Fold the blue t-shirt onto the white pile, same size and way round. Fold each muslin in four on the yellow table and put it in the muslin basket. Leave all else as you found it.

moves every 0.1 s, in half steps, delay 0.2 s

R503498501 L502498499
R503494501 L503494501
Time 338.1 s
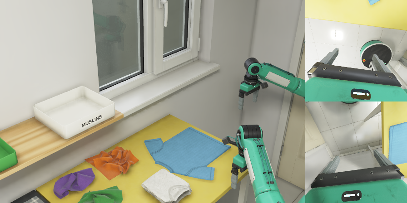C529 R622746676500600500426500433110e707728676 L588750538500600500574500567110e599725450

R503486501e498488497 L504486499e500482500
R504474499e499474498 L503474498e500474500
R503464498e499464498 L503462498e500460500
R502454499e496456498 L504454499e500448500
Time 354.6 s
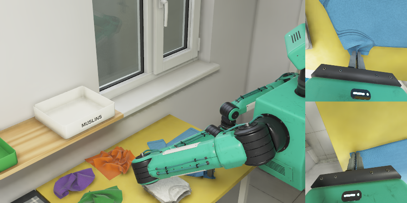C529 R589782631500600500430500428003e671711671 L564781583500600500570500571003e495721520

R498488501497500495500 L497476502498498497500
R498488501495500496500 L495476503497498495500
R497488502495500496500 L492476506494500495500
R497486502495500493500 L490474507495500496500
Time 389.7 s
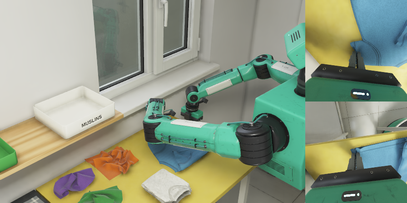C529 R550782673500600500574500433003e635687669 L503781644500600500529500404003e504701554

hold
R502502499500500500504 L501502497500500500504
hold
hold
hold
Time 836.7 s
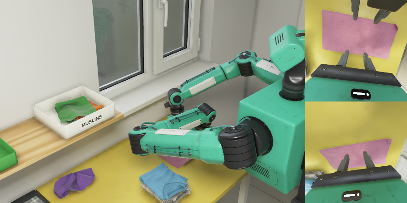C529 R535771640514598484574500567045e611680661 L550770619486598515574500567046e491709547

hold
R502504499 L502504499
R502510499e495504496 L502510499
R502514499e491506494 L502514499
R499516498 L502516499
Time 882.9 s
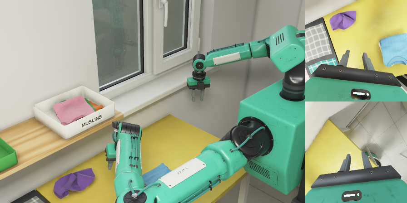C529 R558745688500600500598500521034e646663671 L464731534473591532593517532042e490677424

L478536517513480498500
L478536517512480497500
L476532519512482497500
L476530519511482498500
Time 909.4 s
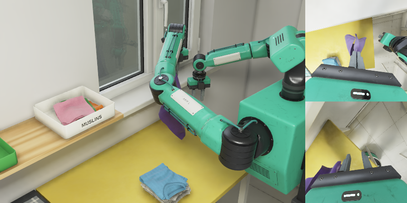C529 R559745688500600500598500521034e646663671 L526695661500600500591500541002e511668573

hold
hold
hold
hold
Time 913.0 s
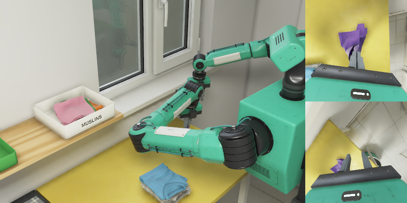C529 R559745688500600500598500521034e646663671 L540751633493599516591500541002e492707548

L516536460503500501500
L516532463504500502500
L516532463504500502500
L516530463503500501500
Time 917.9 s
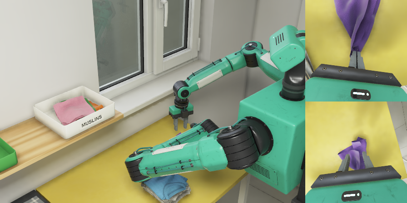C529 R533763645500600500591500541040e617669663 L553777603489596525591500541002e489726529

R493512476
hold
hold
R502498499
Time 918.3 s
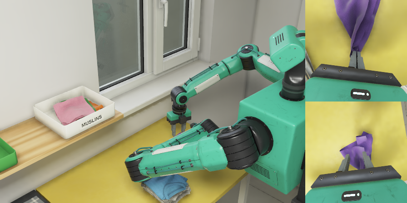C529 R531766639500600500591500542040e612672661 L553777603489596525591500541002e489726529

hold
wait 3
R503498501
hold
hold
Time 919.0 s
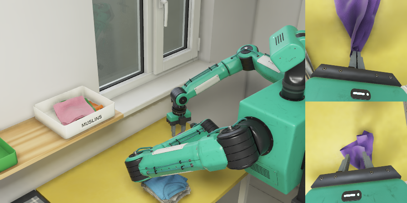C529 R531767639500600500591500542040e612672661 L553777603489596525591500541002e489726529

hold
R508498502500498500510
R515498504
R520500508
R521502510
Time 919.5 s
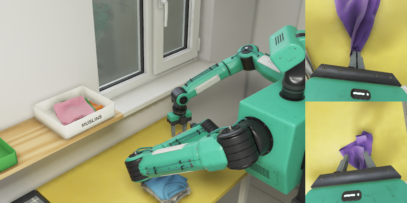C529 R532767639500600500590500543050e613672662 L553777603489596525591500541002e489726529

R520504508
R516508506
R511510502
R504512499e493506497
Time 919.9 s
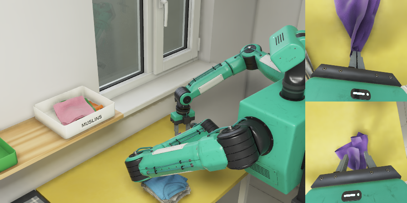C529 R536768642500600500590500543050e617672664 L553777603489596525591500541002e489726529

R502516499
R501522497
R501524497
R501522497
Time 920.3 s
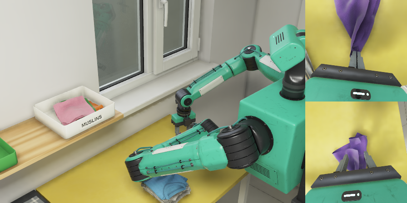C529 R537771642500600500590500543050e617673664 L553777603489596525591500541002e489725529

R502518499
R502514499
hold
R501500497
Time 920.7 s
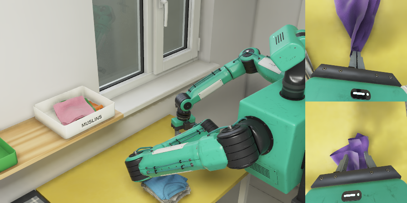C529 R537776642500600500590500543050e616677663 L553777603489596525591500541002e489725529

hold
hold
R502498499500500500497
R502498499500500500496
hold
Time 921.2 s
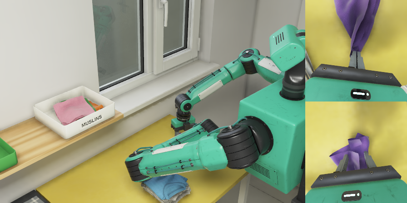C529 R537777642500600500590500543050e616678663 L553777603489596525591500541002e489725529

R502498499500500500497
hold
R502498499500500500497
hold
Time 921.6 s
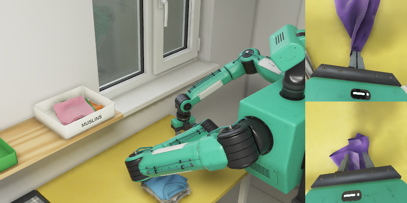C529 R537777642500600500590500543043e616678663 L553777603489596525591500541002e489725529

R500498500501500502497
hold
R501498497500500500497
hold
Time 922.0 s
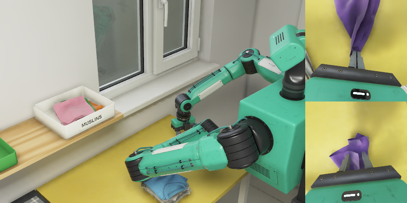C529 R537777642500600500590500543037e616678663 L553777603489596525591500541002e489725529

R502498499500500500497
hold
R502498499500500500497
hold
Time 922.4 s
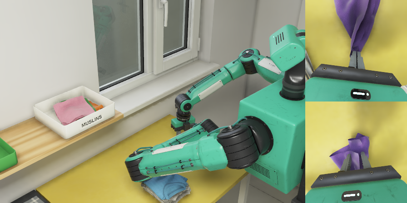C529 R536777642500600500590500543031e616678663 L553777603489596525591500541002e489725529

R501498497500500500497
hold
R502498499500500500497
hold
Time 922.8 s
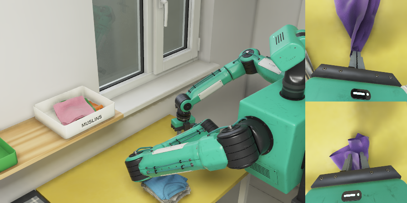C529 R536777642500600500590500543025e616678663 L553777603489596525591500541002e489725529

R502498499500500500497
hold
R502498499500500500497
hold
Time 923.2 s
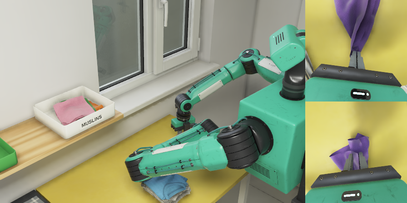C529 R537777642500600500590500543019e616678663 L553777603489596525591500541002e489725529

R502498499500502500497
hold
R501498497501500502497
hold
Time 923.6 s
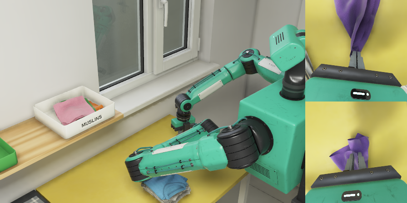C529 R537777642500600500591500543013e616678663 L553777603489596525591500541002e489725529

R502498499500500500497
hold
R502500499500500500497
hold
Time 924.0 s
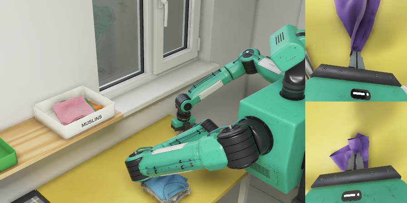C529 R537777642500600500591500542005e616678663 L553777603489596525591500541002e489725529

R502498499
hold
hold
R501498497500500500508
hold
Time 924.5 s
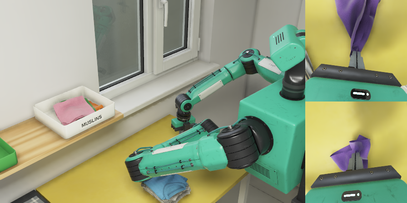C529 R537777642500600500591500542002e616678663 L553777603489596525591500541002e489725529

hold
hold
hold
hold
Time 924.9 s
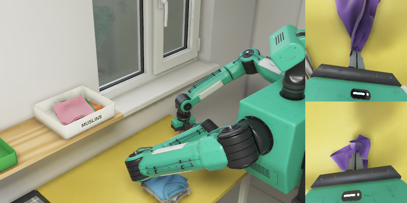C529 R536777642500600500591500542002e616678663 L553777603489596525591500541002e489725529

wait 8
R502498499500500500490
hold
hold
hold
hold
R501490502 L500490500497504499500
R501482502500502500500 L498482501494508499500
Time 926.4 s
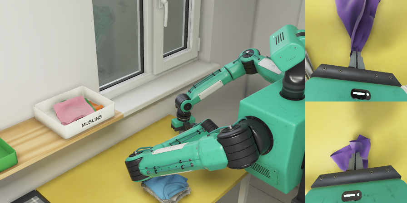C529 R537777642500600499591500542002e616678663 L553777603489596525591500541002e489725529

R502476503500504500500e498482501 L497476502493510500500
R504474502500504500500e501484502 L496474501493514500500
R502470503502504499500e504486502 L494470502492516498500e493486505
R503470505502506499500e504486502 L493468505489518498500e490470514
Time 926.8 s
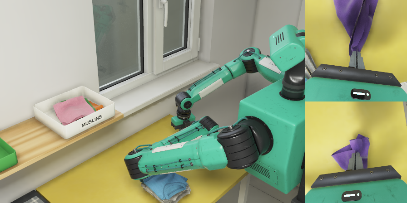C529 R537774642500600499591500541002e617675664 L552774603490597522593501536002e488723530

R505470507500508500500e507486503 L493470505490520500500
R503468508500510500500 L490468507493522500500
R503470508500512500500 L489470505493524500500
R504470509500512500500 L489468505493526500500
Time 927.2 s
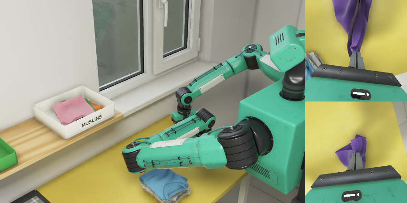C529 R537768644500600500593500537002e618672664 L551767604494598516597502523002e486717533

R504468509500512500500 L489470505493526500500
R504468509500514500500 L488470508493526500500
R506470508500514500500 L487470506493526500500
R506472508500512500500 L487470506496526501500
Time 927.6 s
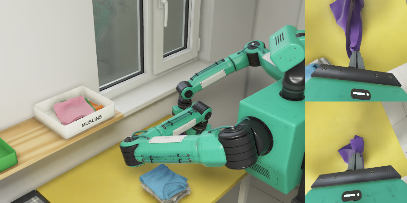C529 R538761646500600500596500528002e621668665 L548761606497599512600503503002e484711535

R504472509500512500500 L487472509496526501500
R504474509500512500500e502484499 L487474509493526500500
R504476509500512500500 L486478507493524500500
R504478509500512500500 L487480506496524501500
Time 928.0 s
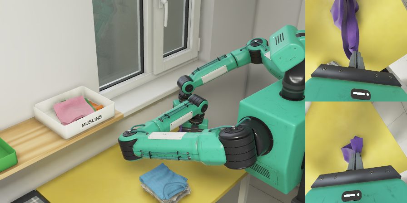C529 R538755648500600500598500519002e624665666 L545755608499600508598503483002e483705536

R504480509500512500500 L487482506496522501500
R504484509502510499500 L487482506496520501500
R504486509502510499500 L490486507496520501500
R503488508500508500500 L492490506496518501500
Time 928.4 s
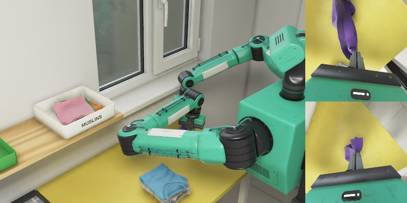C529 R539751651499600500600501510002e625662666 L542750610500600504594501465002e482701538

R502490506500506500500 L492490506496514501500
R502492503500506500500 L492492503497510499500
R503494501 L496496501500506500500
R502496499
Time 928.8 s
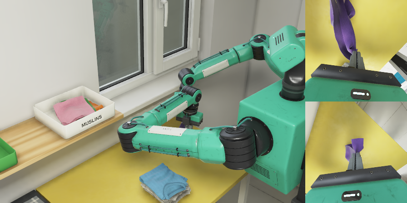C529 R540748653500600500600500504002e626661666 L540748612500600500588500453002e482699539

hold
hold
hold
R498500501500504500500 L494500502500498500500
R498502504500508500500 L486500505500494500500
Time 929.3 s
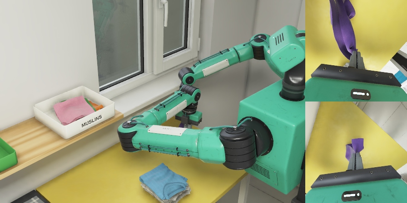C529 R540748653500600500600500502002e626661667 L539748612500600500587500450002e482698539

R497506507500510500500 L481502508500492500500
R494506509500510500500 L478504510500490500500
R494508509500512500500 L475506513500488500500
R495510511500514500500 L473508514501486502500e499496498
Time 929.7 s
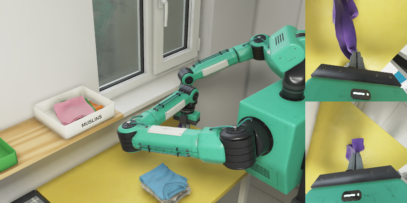C529 R539749654500600500600500497002e626662666 L537748613500600500589500454002e482698538

R494512512501516502500 L471510515501486502500
R492514513500516500500 L471512515500486500500
R492518513501514497500 L473516514499486498500
R489520512499512496500 L472518516498486497500
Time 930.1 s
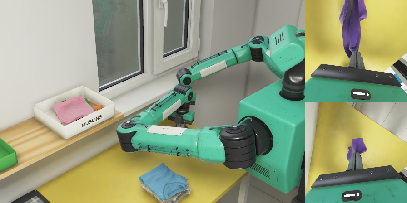C529 R537751657500600500599500487002e625663666 L531750617500600500593500463002e482698538

R489524512498512494500 L474522518498486497500
R490526514497512492500 L474526518498484497500
R490528514497512492500e468520485 L475530517498484497500
R490530514498512494500 L475532517498484494500
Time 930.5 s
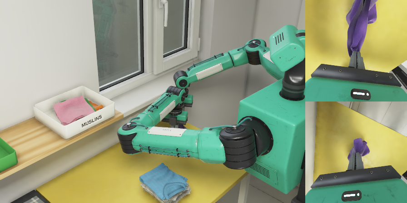C529 R535756660503600499597497477002e620667665 L524755621502600498596498473002e482700538

R489528512498512494500 L475530517499486496500
R491530511498512494500 L476530519498486497500
R491530511499510491500 L480530516497486495500
R490528514499508491500 L480528516497486495500e515508514
